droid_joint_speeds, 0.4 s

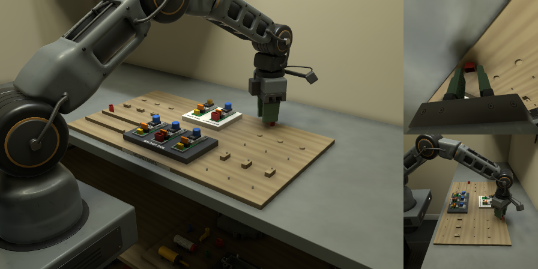R joints 14 49 69 0 62 30, 618 -134 42, 1 0 -100, -69 -72 0, 27. Torso joints 462. Base. Camera -215 -549 426, 72 54 -43, 59 -81 -2

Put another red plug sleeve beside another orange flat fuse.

[0.00, 0.03, 0.01, 0.00, -0.04, 0.00, 0.71, 0.000, 0.000, 0.000, 0.000]
